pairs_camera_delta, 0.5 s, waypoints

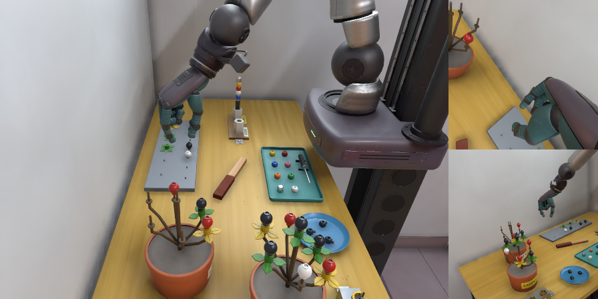R -89 -31 714, -2 84 55, -90 22 -37, 15, tips 15 25 124, 15 68 126, 6 44 73, -10 40 65, -21 39 59. Camera 522, 3 -84 -54

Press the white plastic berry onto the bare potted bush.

position x=-4 y=+1 z=+144 rotation rx=-0.6 ry=-0.2 rz=+0.9 grip=-1 thumb thumb_x=+0 thumb_y=+0 thumb_z=+0 index index_x=+0 index_y=+0 index_z=+0 middle middle_x=+0 middle_y=+0 middle_z=+1 ring ring_x=+0 ring_y=+1 ring_z=+0 little little_x=+0 little_y=+0 little_z=+0
